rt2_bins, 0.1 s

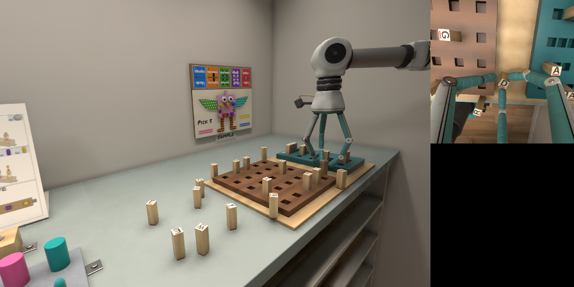R 485 -269 54, 0 0 -100, -37 -93 0, 25, tips 0 -18 200, 17 9 199, -17 10 199. Base. Camera 183 303 258, 81 -53 -23, -56 -83 -5

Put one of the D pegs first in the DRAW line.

0 128 128 128 128 128 128 230 128 128 128 128 128 128 128 128 128 128 128 128
